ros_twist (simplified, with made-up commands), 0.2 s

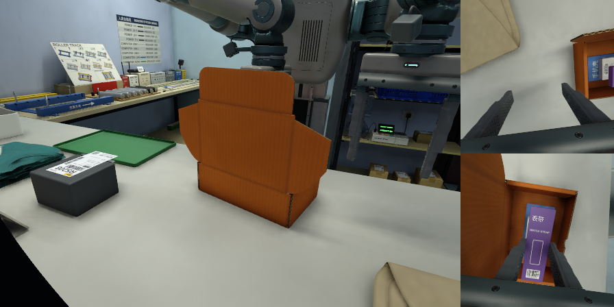R 571 26 120, 0 0 -100, -97 23 0, 44. L 623 256 147, 0 0 -100, -23 -97 0, 96. Base. Camera 1093 171 311, -86 -36 -37, -40 92 2

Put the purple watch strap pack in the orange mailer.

right_twist: {linear: {x: 0.001, y: 0.003, z: -0.072}, angular: {x: 0.00, y: 0.00, z: 0.00}}
right_gripper: {position: 0.034}
left_twist: {linear: {x: 0.001, y: 0.002, z: -0.001}, angular: {x: 0.00, y: 0.00, z: 0.00}}
left_gripper: {position: 0.096}
cmd_vel: {linear: {x: 0.000, y: 0.000}, angular: {z: 0.00}}
